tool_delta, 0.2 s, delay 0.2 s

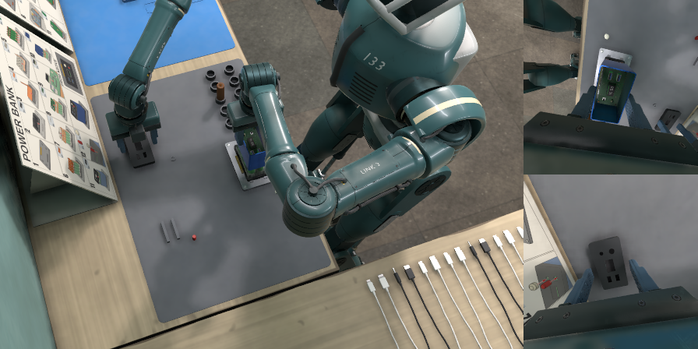R -211 1400 822, 1 100 1, 94 -1 34, 65. L 53 1308 794, 0 100 0, -94 0 -35, 51. Base. Camera 1432, 5 88 47, 100 -6 0

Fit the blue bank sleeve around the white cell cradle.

R501499515500500500500 L500500535500500500491 B500500500
